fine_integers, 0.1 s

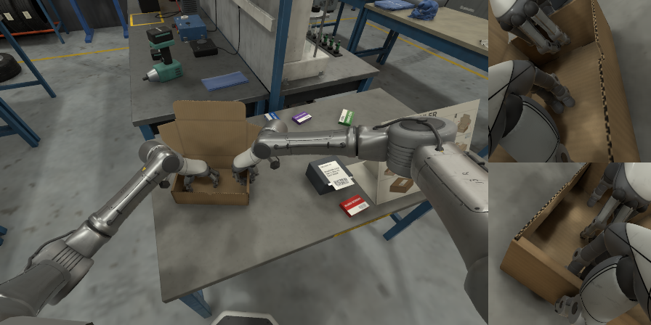R 606 21 40, 2 -15 -99, -7 99 -15, 4, tips 17 39 133, 25 59 134, 6 58 132, -11 47 60. L 585 188 19, 1 -1 -100, -40 92 -1, 74, tips 11 -7 134, 26 -96 135, 7 -98 136, -11 -44 71. Base. Head 3 49. Camera 131 5 697, 65 4 -76, 6 -100 0
60580,2089,4005,-1072,31170,-2368,396,1668,3867,13315,2537,5931,13385,552,5834,13165,-1090,4730,5973,58474,18839,1866,-6383,30687,-169,7399,1139,-689,13439,2593,-9589,13513,652,-9826,13570,-1070,-4357,7132,0,0,0,590,8577

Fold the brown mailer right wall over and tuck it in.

60673,2129,4116,-943,31281,-2371,0,1468,5968,12523,2441,5429,13289,560,5233,12863,-1083,4644,6026,58344,18861,975,-6373,30739,-397,7499,1139,-589,13439,2589,-9602,13513,729,-9992,13603,-1072,-4357,7141,-2,9,5,581,8577
